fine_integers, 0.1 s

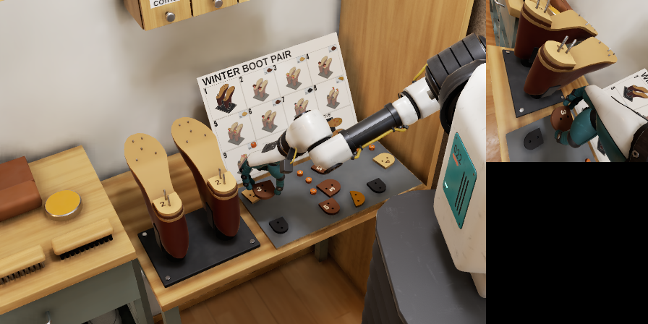R 307 -462 861, 1 0 -100, 90 -43 1, 53, tips 15 13 125, 24 80 125, 6 81 125, -10 42 59, -22 41 54. Base. Camera 368 581 1912, -1 -73 -68, -100 6 -4
30692,-46228,86075,26569,16700,70,5257,1505,1289,12452,2391,8024,12532,592,8068,12542,-992,4163,5913,-2184,4066,5427,0,0,0

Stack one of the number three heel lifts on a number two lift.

31981,-44371,92153,27862,14527,-55,3779,1542,1800,12412,2310,7710,12524,607,7908,12507,-1004,4098,5937,-2144,4014,5470,0,0,-3
